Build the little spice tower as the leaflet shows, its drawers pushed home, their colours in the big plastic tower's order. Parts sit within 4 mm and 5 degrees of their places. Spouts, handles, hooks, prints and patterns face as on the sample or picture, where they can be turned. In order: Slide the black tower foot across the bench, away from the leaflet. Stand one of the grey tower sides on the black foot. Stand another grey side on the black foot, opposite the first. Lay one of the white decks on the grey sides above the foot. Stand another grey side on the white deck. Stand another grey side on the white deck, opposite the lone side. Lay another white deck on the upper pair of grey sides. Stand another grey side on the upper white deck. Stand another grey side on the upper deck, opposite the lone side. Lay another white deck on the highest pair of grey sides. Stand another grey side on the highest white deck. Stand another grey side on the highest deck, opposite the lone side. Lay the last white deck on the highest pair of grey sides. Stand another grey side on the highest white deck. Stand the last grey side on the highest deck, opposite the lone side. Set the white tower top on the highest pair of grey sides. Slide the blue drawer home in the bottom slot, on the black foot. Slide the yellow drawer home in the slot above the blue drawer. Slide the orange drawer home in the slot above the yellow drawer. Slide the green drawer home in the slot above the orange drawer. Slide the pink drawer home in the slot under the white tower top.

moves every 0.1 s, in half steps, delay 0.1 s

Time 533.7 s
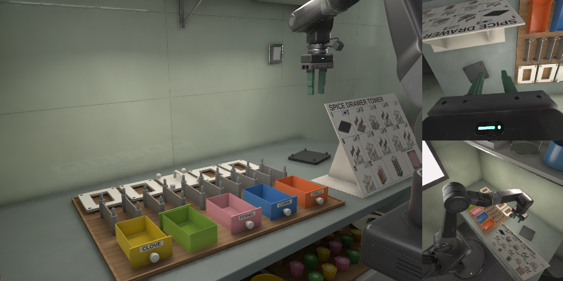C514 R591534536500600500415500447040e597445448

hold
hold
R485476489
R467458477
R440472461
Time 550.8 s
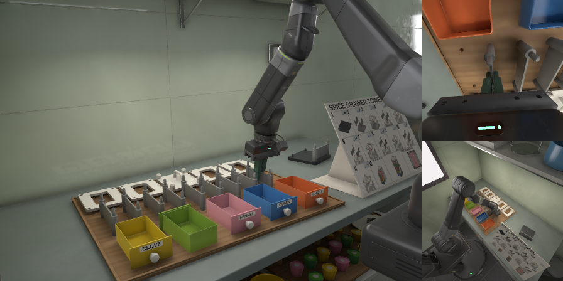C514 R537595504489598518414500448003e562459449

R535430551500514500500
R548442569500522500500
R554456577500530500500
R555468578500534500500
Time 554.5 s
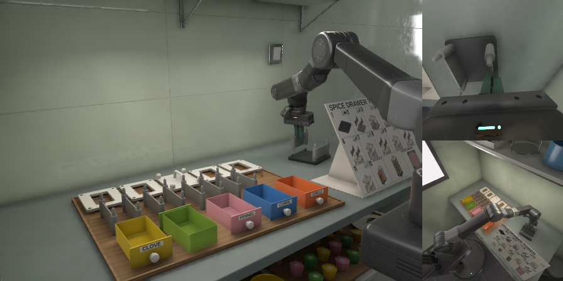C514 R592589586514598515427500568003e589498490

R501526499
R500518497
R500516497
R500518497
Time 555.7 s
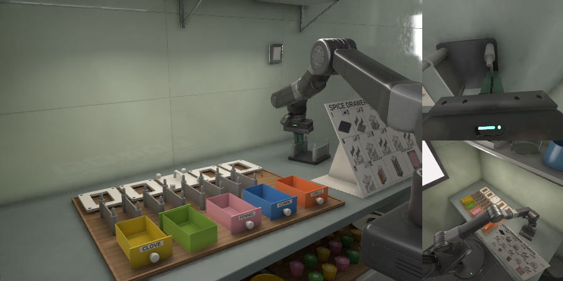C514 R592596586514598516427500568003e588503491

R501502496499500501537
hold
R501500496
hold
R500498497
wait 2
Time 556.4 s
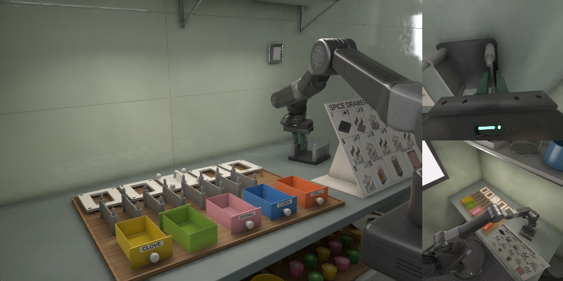C514 R592596586514598515427500568026e588503491

R501496496500500500500
hold
R500498497
hold
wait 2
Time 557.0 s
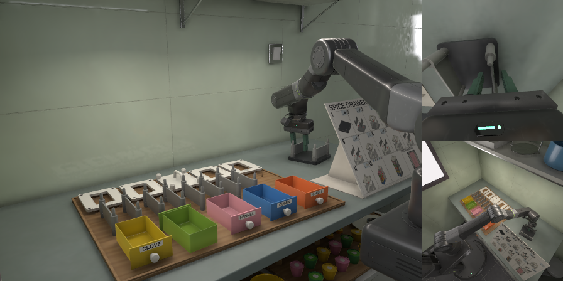C514 R593596586514598515427500568040e589503491

R500468497
R500436497
R494410495
R485404486500498500500
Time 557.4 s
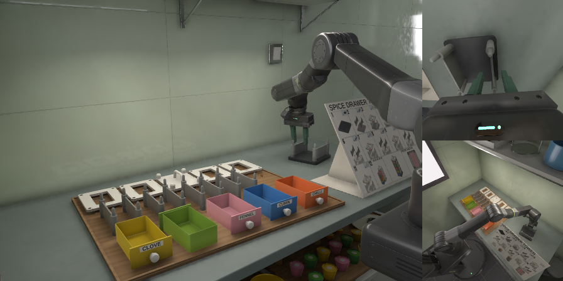C514 R592587585514598515427500568040e589499490

R464414472499488501500
R445436457496476502500
R437458450496468502500
R439474451494464503500
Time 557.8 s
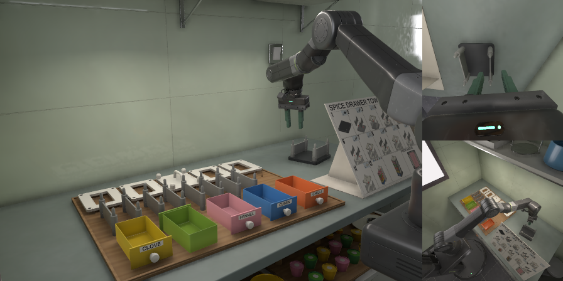C514 R583571579511598515419500558040e587485483

R443482456494464503500
R446486455494464503500
R447492457494464503500
R449494458494462503500
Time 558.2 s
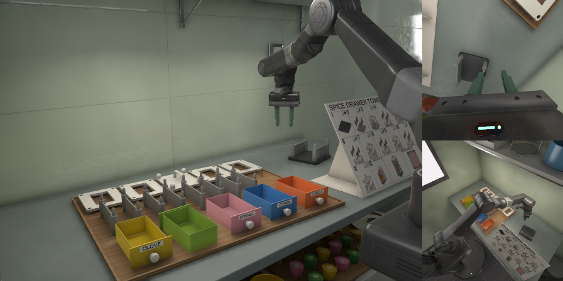C514 R571567569505599513406500533040e582476477

R449498458493462502500
R450500459494464500500
R449504458494464500500
R452504458494464500500
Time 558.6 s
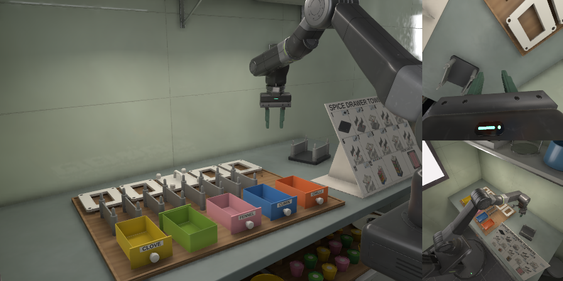C514 R559568561500600510400500505040e578472472

R452506458494464500500
R449510458494464500500
R449518458493464499500
R450524457494464497500
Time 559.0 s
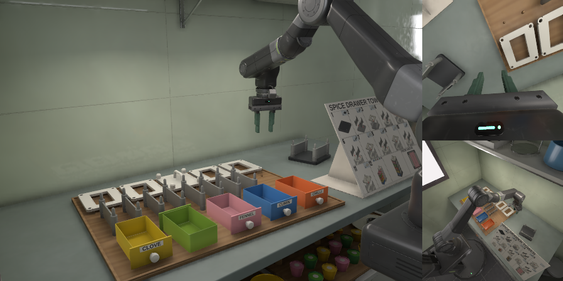C514 R548570552499600505403500477040e573471469

R452534458494466497500
R456540462496468499500
R472542474496474499500
R487534485497482500500
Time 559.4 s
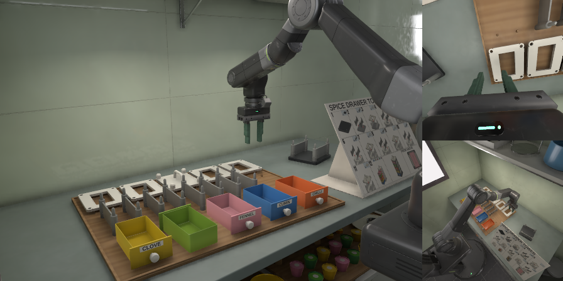C514 R538578543500600501412500453040e567473467

R495520493
R500504497500498500500
R501498499
hold
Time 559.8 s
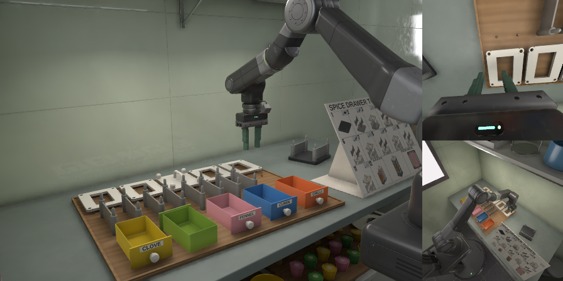C514 R537582542500600500415500448040e565476468

hold
hold
hold
R501498499
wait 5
R501518499
R501536501
R501548501
R500548500
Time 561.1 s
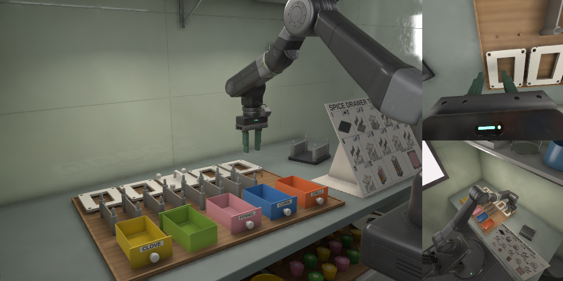C514 R537586543500600500415500448040e564478469

R501542499
R501536499
R501530499
R501524499
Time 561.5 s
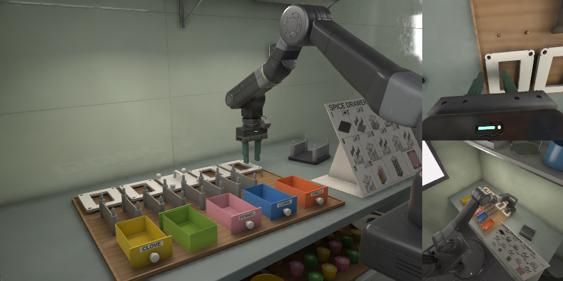C514 R537596543500600500415500448040e563483472

R501512499
hold
hold
hold
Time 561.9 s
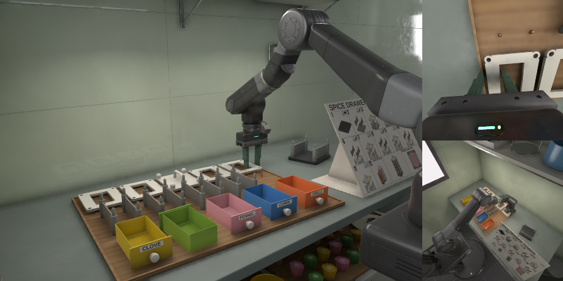C514 R537599543500600500415500448040e562485473

R500498497500500500460
hold
hold
hold
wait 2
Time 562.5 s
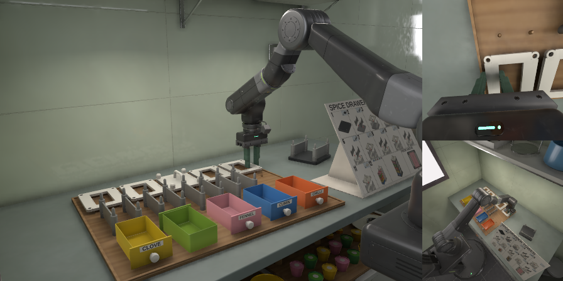C514 R537599543500600500415500448029e562485473

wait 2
R503470500
R509440502500502500500
R532422510500510500500
R556422519500520500500
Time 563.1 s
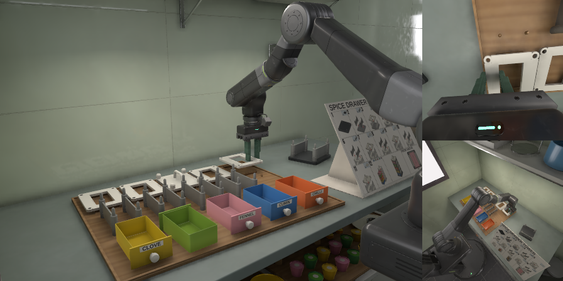C514 R539591544500600500414500449029e563482471

R570434524500528500500
R572450525500534500500
R570462524500538500500
R569468523500538500500
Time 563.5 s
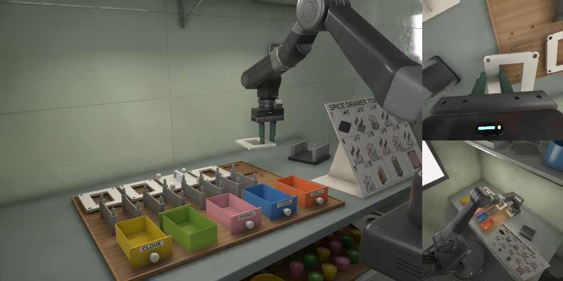C514 R554578549500600500404500470029e573474471

R566474523500536500500
R563476523501536499500
R563478520501538499500
R563478520500538500500
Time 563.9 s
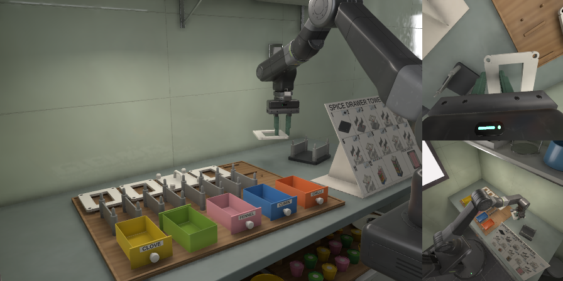C514 R568573555500600500400500499029e581472473

R563480520500538500500
R563484520500536500500
R565486522500536500500
R566486523500538500500
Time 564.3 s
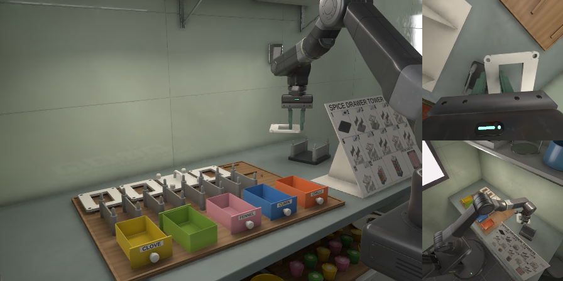C514 R583569560500600499404500528029e588472475

R569492523501538499500
R570502524503536500500
R570518524501536501500
R566532523500534500500
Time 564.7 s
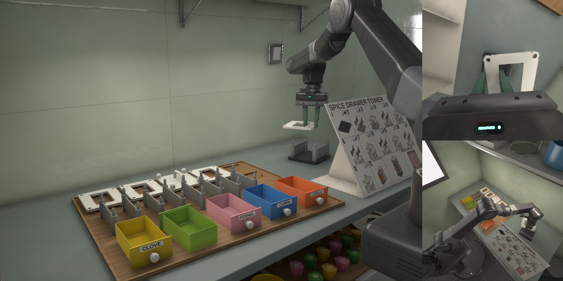C514 R598569566500600500416500554029e596474479

R546538515500526500500
R523536505501516499500
R508520500501508499500
hold
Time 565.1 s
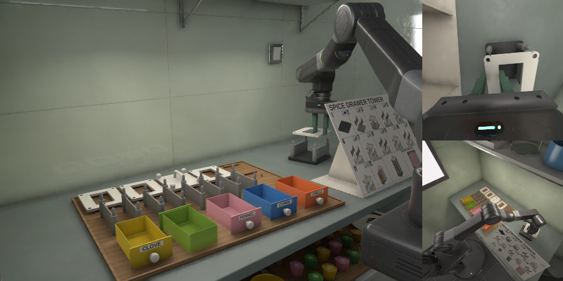C514 R607577569500600500426500568029e601481484

hold
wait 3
R498496496
hold
R497498497
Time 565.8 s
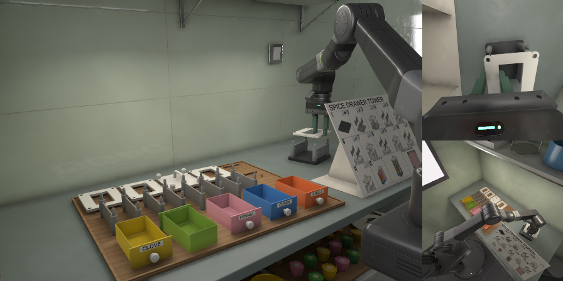C514 R607577569500600500427500568029e601481484

hold
hold
R500496497
hold
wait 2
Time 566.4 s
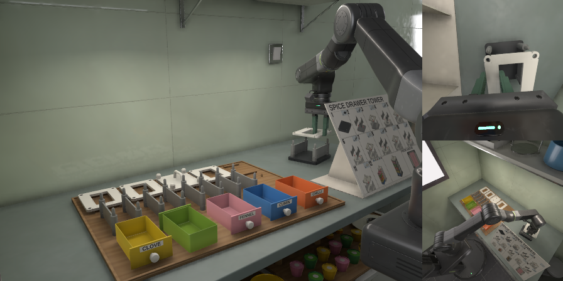C514 R607577569500600500427500568029e601481484

R494510489
R488522483
R490526488
R495524493
R500522497
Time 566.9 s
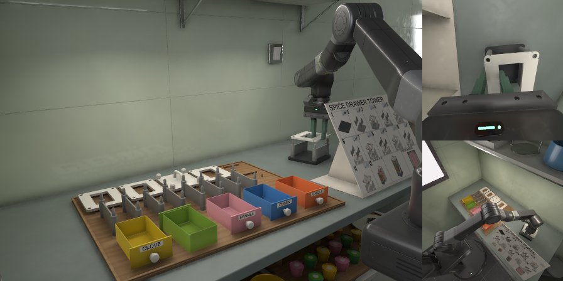C514 R605582567500600500427500568029e600481484

R500518497
R500520497
R500520497497500497500
R503516497495500493500
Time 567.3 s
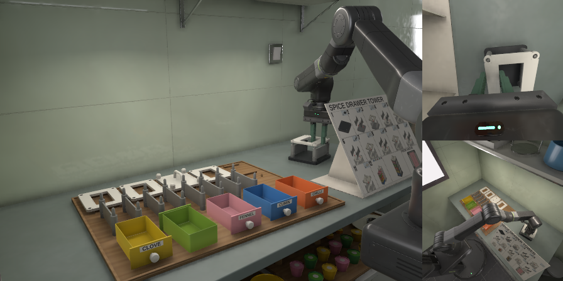C514 R605586567499600500427499568030e600483485

R503512497495500490500
R500514497495500490500
R500516497495500493500
R501516496496500496500
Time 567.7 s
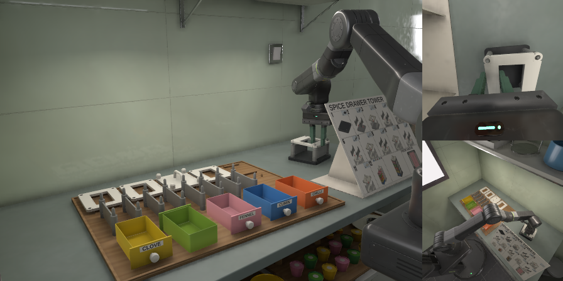C514 R605587567504600499427504568030e598485486

R503512497
R503506497
R503502497
R500500497
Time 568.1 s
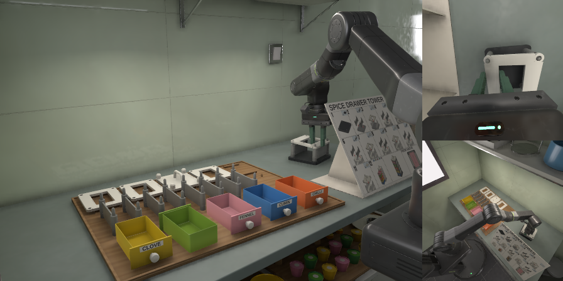C514 R605588567505600498427506568030e598486486

hold
hold
R501500499499500499510
hold
R501498499
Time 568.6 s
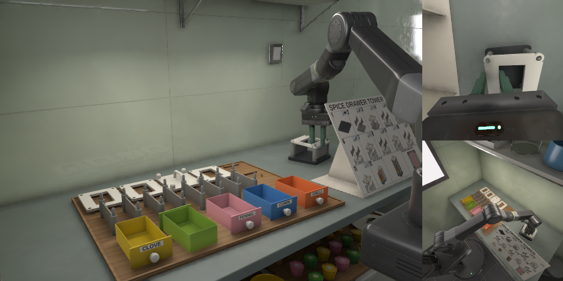C514 R605587567505600497427506568030e598486486

hold
hold
R501496496
hold
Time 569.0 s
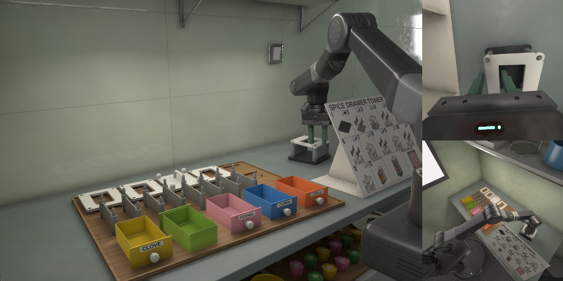C514 R605588567506600496427507568040e598487487

hold
hold
hold
R489482506503500503528
R479468516505500507500
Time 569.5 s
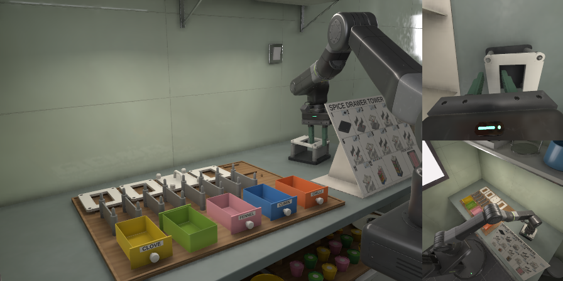C514 R605587567506600496427507568040e598486486

R469476531506500508500
R462496538505500507500
R473512527502500504500
R490520507
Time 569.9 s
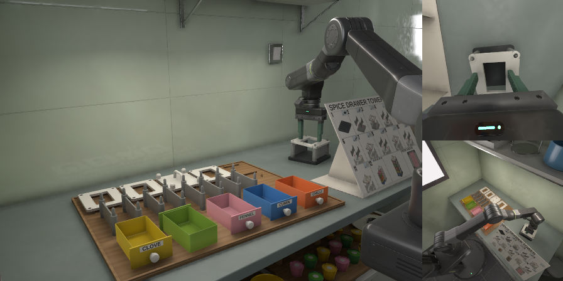C514 R598584574501600500427501568068e596489488

R500522497
R500530497
R499526499
R500518497
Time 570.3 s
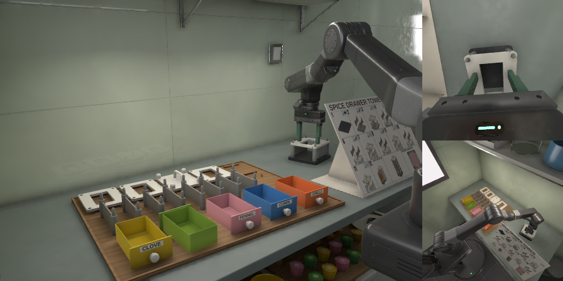C514 R598586575500600500427500568068e596492489

R500510497
R500502497
R500500497
hold
hold
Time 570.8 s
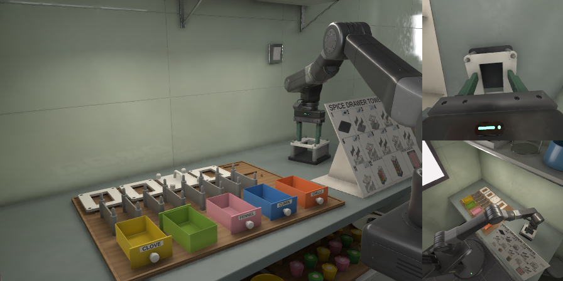C514 R597586575500600500427500568067e596492489

R498474496500500500473
R494448492
R475434474501498501500
R450434454500494500500
R431444442500490500500
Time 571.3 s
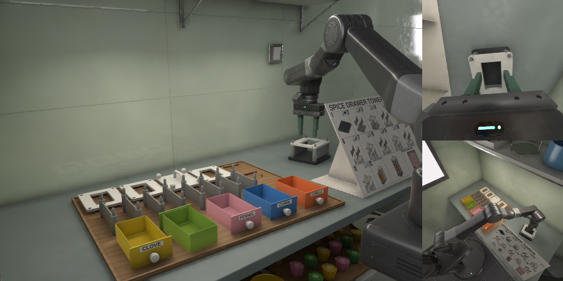C514 R595577573499600500426499567040e595485486

R424460435500488500500
R421470432500486500500
R419474431500484500500
R418478430500484500500
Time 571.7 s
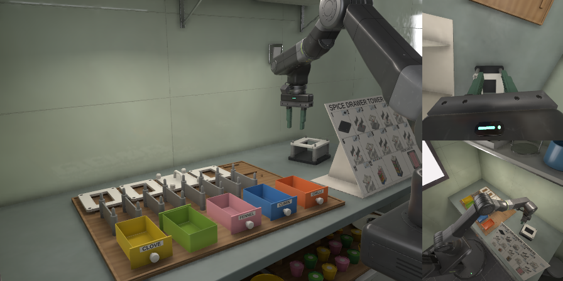C514 R579568559500600500420499560040e588471475

R418482430500482500500
R418486430500482500500
R418488430500482500500
R418492430499480501500
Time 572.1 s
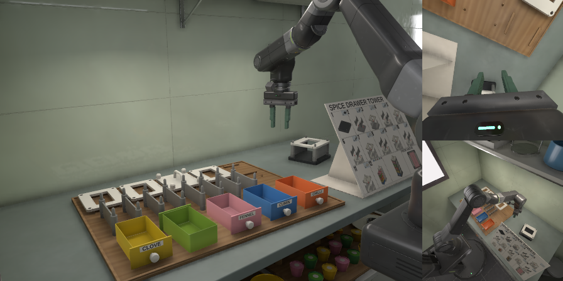C514 R560564544500600501413500549040e579462464

R418494430499480501500
R418494430500480500500
R417492431500478500500
R417494431500478500500
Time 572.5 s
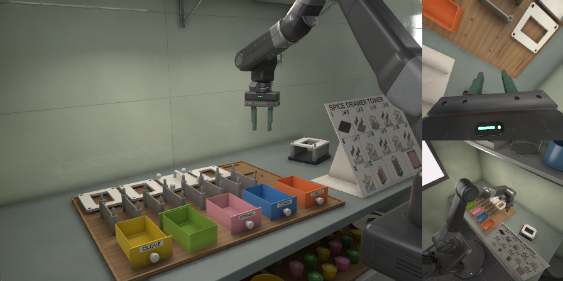C514 R542563529500600500406500535040e572457454

R419494431500480500500
R419496431499480501500
R419496431499478501500
R418498430500478500500
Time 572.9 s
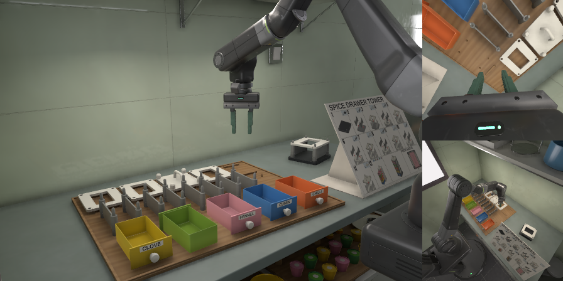C514 R523562514500600500402500519040e564455445

R418500430500478500500
R419500431500478500500
R419500431499478501500
R419502431499478501500
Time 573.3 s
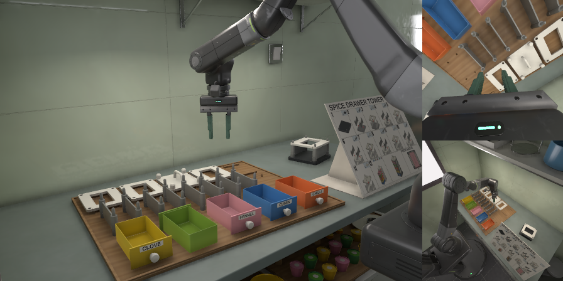C514 R505562498500600501400500502040e556456437

R419502431500478500500
R419504431500480500500
R418504432499480501500
R421506432499480501500
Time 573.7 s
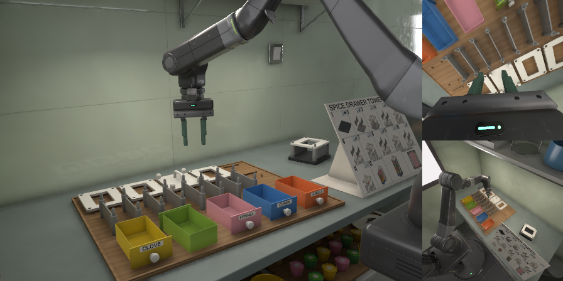C514 R486563483500600500401500486040e547459429

R421506432500480500500
R421508432500480500500
R421510432499480501500
R421514432500482503500
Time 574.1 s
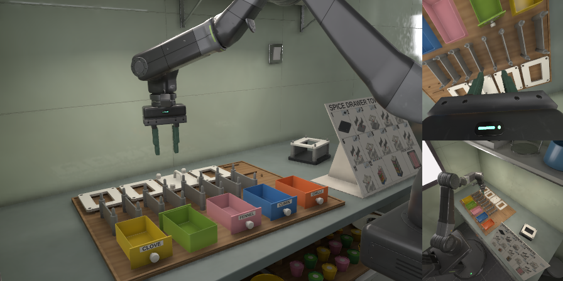C514 R468565468501600500404501470040e537465422

R421516432501484501500
R422520434500484500500
R424524435499484501500
R430534440499486501500
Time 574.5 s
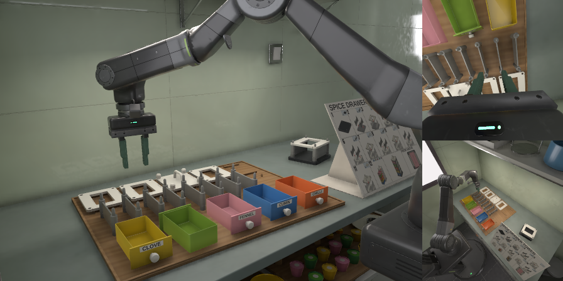C514 R450569453501600500409501458040e526475415

R438540446499488501500
R459540465500490500500
R481534482501492501500
R495518493
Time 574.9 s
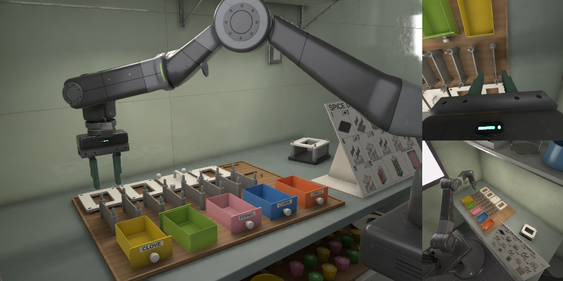C514 R436577442501600500414501449040e517488410

hold
R503498500
hold
hold
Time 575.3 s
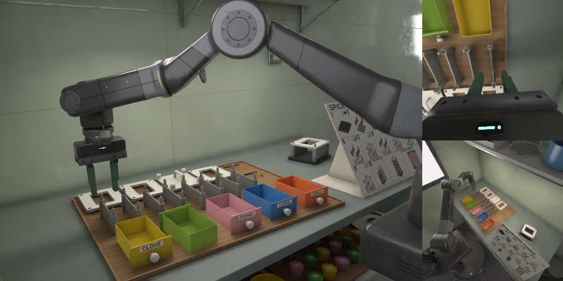C514 R435580441500600500415500448040e516490409

hold
R504496501
R506496503
hold
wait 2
